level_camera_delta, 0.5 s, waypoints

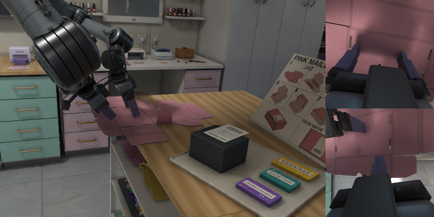R -156 372 960, 45 77 45, 50 20 -84, 0. L -97 397 1108, 34 93 13, 36 0 -93, 94. Base. Camera 1276, 2 33 94, 100 -6 0

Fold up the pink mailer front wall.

R439519474505501485500 L493511496498500502499 B500500500
